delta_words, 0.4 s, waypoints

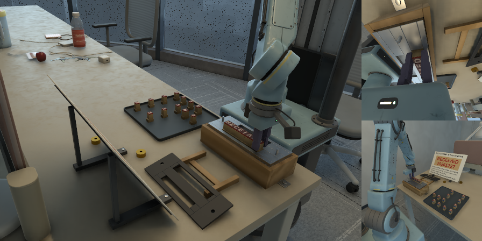R 200 380 578, 1 100 0, -81 1 -59, 17. Camera 1211, 2 49 87, 100 -5 0

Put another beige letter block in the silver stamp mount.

R down 1 open 15
